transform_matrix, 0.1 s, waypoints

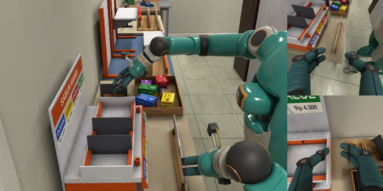R 564 -308 181, 70 -3 -71, -2 -100 2, 27, tips 0 -23 146, 12 21 147, -12 22 147. L 318 166 203, 13 -74 -66, -98 -17 1, 49, tips 0 34 146, 12 -33 147, -12 -33 147. Base. Camera 462 712 683, 0 -88 -47, -100 1 -1
right matrix: 0.712 -0.016 0.702 0.564 0.004 -1.000 -0.027 -0.308 0.702 0.022 -0.712 0.181; gripper: 0.027; thumb: 0.000 -0.023 0.146; index: 0.012 0.021 0.147; middle: -0.012 0.022 0.147
left matrix: 0.118 -0.985 0.126 0.318 -0.650 -0.173 -0.740 0.166 0.751 0.006 -0.661 0.203; gripper: 0.049; thumb: 0.000 0.034 0.146; index: 0.012 -0.033 0.147; middle: -0.012 -0.033 0.147
base: 0.000 0.000 0.000

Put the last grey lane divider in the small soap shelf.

right matrix: 0.714 -0.037 0.700 0.569 -0.003 -0.999 -0.051 -0.369 0.701 0.034 -0.713 0.166; thumb: 0.000 -0.023 0.145; index: 0.012 0.022 0.147
left matrix: 0.114 -0.985 0.128 0.319 -0.650 -0.171 -0.740 0.165 0.751 0.001 -0.660 0.203; gripper: 0.051; thumb: 0.000 0.035 0.146
